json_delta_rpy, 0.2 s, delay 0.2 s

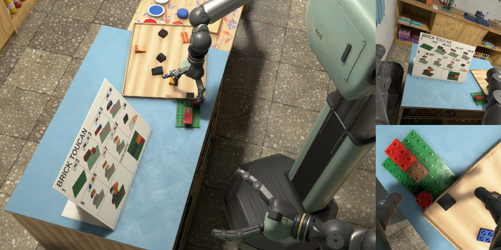R 405 -331 873, 24 13 -96, 50 -87 1, 97, tips 0 -59 145, 23 103 129, 0 56 147, -23 103 129. L 510 287 1266, 70 -67 -25, -61 -74 26, 126, tips 0 76 145, 23 -74 147, 0 -74 147, -23 -74 147. Base. Camera 733 586 2166, -18 -50 -85, -95 32 2

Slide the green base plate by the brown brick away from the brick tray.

{"right": {"position": {"x": 2.9, "y": 7.9, "z": -2.1}, "rotation": {"roll": 2.3, "pitch": -3.7, "yaw": 6.5}, "grip": 0.56, "thumb": {"thumb_x": 0.0, "thumb_y": 5.2, "thumb_z": -0.9}, "middle": {"middle_x": 0.0, "middle_y": -7.5, "middle_z": 0.0}}}
